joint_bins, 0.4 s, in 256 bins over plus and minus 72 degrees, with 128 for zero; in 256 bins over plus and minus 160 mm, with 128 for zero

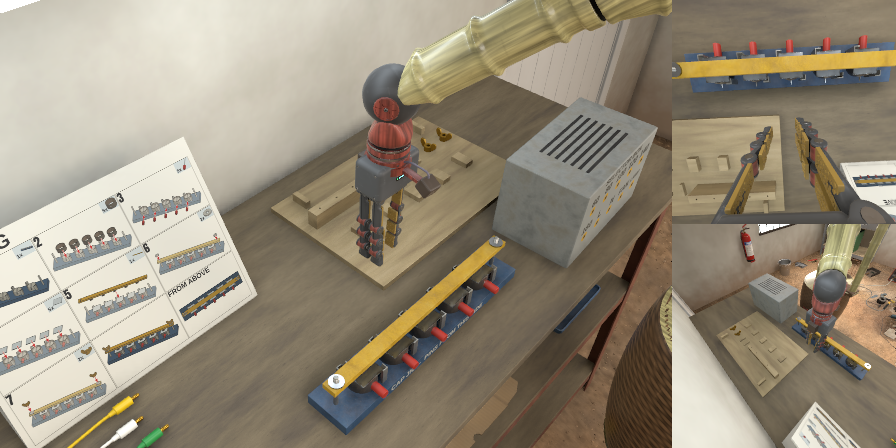R joints -39 16 27 85 1 52 29, 500 381 974, 0 1 -100, -16 99 1, 36. Torso joints 190. Base. Camera -99 910 1740, 60 -44 -67, -59 -81 0

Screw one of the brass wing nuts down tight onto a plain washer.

144 129 128 127 128 129 112 70 128 128 128 128
